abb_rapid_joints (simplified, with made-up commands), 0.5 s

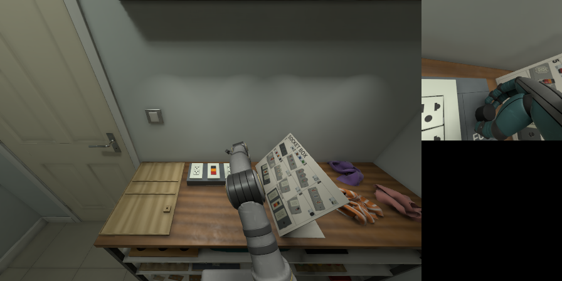R joints -24 47 -34 75 1 44 54, 616 -36 69, -6 10 -99, 63 -77 -12, 31, tips 13 17 105, 20 61 105, 5 61 105. Torso joints 536. Base. Camera 28 159 677, 82 0 -57, 0 -100 0
MoveAbsJ [-24.1,46.8,-34.3,75.2,0.9,43.9,54.0], v10, fine, tool0;
g_MoveTo 30.8;
Set_thumb [12.7,17.3,104.5];
Set_index [20.1,60.7,105.2];
Set_middle [5.0,60.7,104.9];
Set_torso [536.3];
Set_base [0.0,0.0,0.0];

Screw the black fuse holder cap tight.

MoveAbsJ [15.5,42.5,10.4,74.1,10.5,39.4,-35.1], v400, fine, tool0;
Set_thumb [13.0,17.4,104.6];
Set_index [20.0,60.3,105.4];
Set_middle [5.0,60.9,104.8];
Set_base [0.0,-0.1,0.0];
